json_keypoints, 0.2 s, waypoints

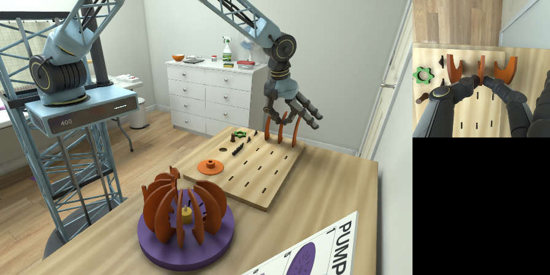R 687 524 124, 5 25 -97, 99 13 9, 2, tips 0 -14 176, 30 124 158, 0 11 178, -30 124 157. Camera 1031 -282 475, -60 66 -46, 74 67 -1
{"arm": {"points": [680.3, 493.5, 239.7, 675.7, 522.1, 122.7, 697.4, 525.0, 124.6], "thumb": [0.0, -14.2, 175.7], "index": [30.3, 123.7, 157.9], "middle": [0.0, 11.1, 177.8], "ring": [-30.3, 124.1, 157.2]}}

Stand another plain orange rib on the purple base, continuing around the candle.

{"arm": {"points": [680.1, 493.5, 239.6, 676.4, 522.2, 122.7, 696.1, 524.8, 124.4], "thumb": [0.0, -0.2, 168.7], "index": [30.3, 116.7, 163.9], "middle": [0.0, -9.9, 166.8], "ring": [-30.3, 117.1, 163.2]}}
